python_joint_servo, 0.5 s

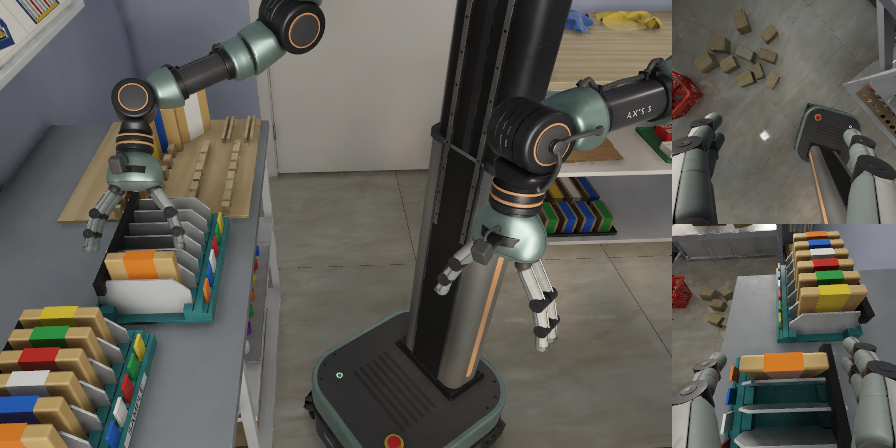R joints 7 8 73 52 -62 14, 533 -158 161, 37 60 -71, 85 -53 0, 126, tips 0 -72 146, 12 71 147, -12 72 147. L joints -49 17 136 0 -80 116, 204 308 221, 16 16 -98, 21 -97 -12, 126, tips 0 75 145, 12 -74 147, -12 -74 147. Torso joints 935. Base. Camera 621 559 741, -43 -63 -65, -82 57 0
right.servo_j([0.126, 0.136, 1.268, 0.900, -1.085, 0.250])
right.gripper.move(0.126)
right.move_thumb(0.000, -0.072, 0.146)
right.move_index(0.012, 0.071, 0.147)
right.move_middle(-0.012, 0.072, 0.147)
left.servo_j([-0.851, 0.304, 2.379, 0.008, -1.388, 2.018])
left.gripper.move(0.126)
left.move_thumb(0.000, 0.075, 0.145)
left.move_index(0.012, -0.074, 0.147)
left.move_middle(-0.012, -0.074, 0.147)
torso.move(0.935)
base.move(0.000, 0.000, 0.000)

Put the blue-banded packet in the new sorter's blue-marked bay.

right.servo_j([-0.032, 0.265, 1.691, 0.921, -1.217, 0.519])
right.move_thumb(0.000, -0.073, 0.146)
right.move_middle(-0.012, 0.071, 0.147)
left.servo_j([-0.853, 0.302, 2.380, 0.005, -1.387, 2.017])
